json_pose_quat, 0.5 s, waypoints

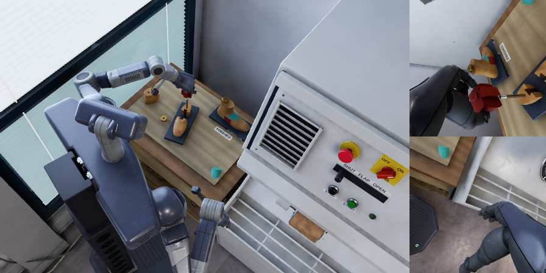R 222 -270 238, -42 0 -91, 91 0 -42, 96, tips 15 -12 123, 21 106 124, 4 106 125, -13 107 122, -28 104 102. L 537 308 218, 41 22 -88, -47 88 0, 28, tips 15 -16 124, 15 -75 125, 6 -44 63, -10 -42 56, -22 -41 51. Base. Camera -112 -570 1666, 33 38 -86, 81 -59 6
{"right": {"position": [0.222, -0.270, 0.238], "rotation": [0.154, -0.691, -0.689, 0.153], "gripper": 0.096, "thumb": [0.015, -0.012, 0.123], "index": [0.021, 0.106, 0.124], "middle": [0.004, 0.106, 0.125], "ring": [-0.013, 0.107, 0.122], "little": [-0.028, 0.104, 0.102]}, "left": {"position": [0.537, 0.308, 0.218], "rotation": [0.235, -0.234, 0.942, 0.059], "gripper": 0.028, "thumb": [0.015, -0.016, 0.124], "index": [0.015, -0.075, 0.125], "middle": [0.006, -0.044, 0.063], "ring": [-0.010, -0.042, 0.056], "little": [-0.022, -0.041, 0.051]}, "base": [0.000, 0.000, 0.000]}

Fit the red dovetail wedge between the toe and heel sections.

{"left": {"position": [0.493, 0.281, 0.167], "rotation": [0.229, -0.270, 0.933, 0.063], "gripper": 0.013, "thumb": [0.016, -0.034, 0.121], "index": [0.017, -0.058, 0.122], "middle": [0.006, -0.045, 0.063]}}
